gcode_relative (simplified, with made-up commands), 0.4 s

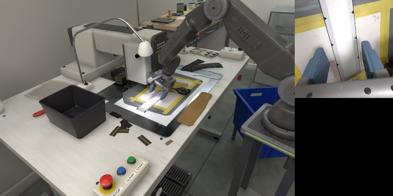R 528 26 824, 30 24 -92, 92 19 35, 56. Camera -84 625 1341, 64 -55 -53, -68 -73 -5

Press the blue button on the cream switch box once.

G91 G1 X-44.0 Y15.8 Z11.2 A-4.6 B2.3 C-2.4 S55.8
